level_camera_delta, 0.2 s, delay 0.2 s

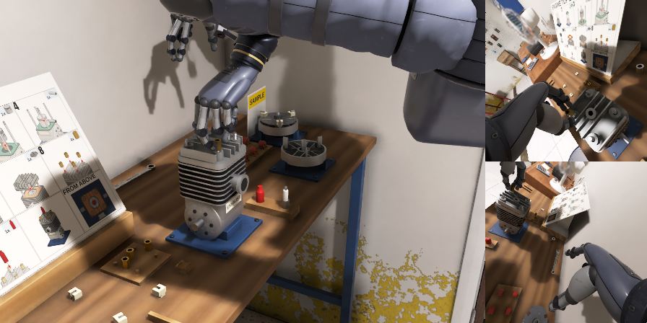R -114 288 1238, 0 100 0, -69 0 -73, 96, tips 15 -12 123, 24 104 125, 7 106 125, -10 40 66, -21 39 59. L -48 360 871, 0 100 0, 74 0 67, 18, tips 15 -30 124, 24 -64 125, 6 -63 126, -10 -41 66, -21 -39 59. Base. Camera 1380, -1 42 91, 100 1 0

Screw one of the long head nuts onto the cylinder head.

R500500499t500500500i500502499m500500500r500500500l500500500 L499500499500499499500t500500500i500500500m500499500r500500500l500500500 B500500500
